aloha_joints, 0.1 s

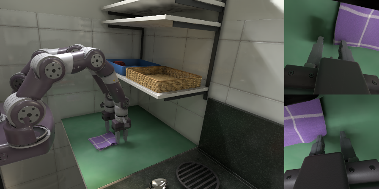R joints -11 33 36 83 -1 27 -79, 465 -113 868, 1 -1 -100, 100 2 1, 35. L joints -22 41 25 84 7 28 -73, 457 12 868, 0 -6 -100, -100 -2 0, 36. Torso joints 735. Base. Camera 100 -836 1415, 53 79 -33, 84 -54 6
[-0.391, 0.713, 0.440, 1.474, 0.122, 0.491, -1.266, 0.38, -0.194, 0.582, 0.624, 1.444, -0.024, 0.478, -1.379, 0.38, 0.735, 0.000, 0.000, 0.000]

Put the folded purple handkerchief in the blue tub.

[-0.410, 0.612, 0.456, 1.558, 0.086, 0.449, -1.218, 0.61, -0.202, 0.473, 0.643, 1.528, -0.044, 0.437, -1.352, 0.62, 0.735, 0.000, 0.000, 0.000]
